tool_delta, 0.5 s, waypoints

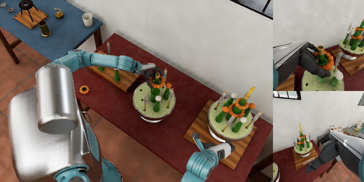R 311 982 351, -3 82 58, 100 0 4, 96, tips 15 -12 123, 21 106 124, 4 106 125. L 119 1186 774, 46 81 -37, -62 -2 -79, 55, tips 19 2 124, 22 -95 126, 5 -40 64. Camera 1533, 1 86 51, 100 -1 0

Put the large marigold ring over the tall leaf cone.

R500500500t500500500 L476499533500500500485t500495501i500505501m500500500
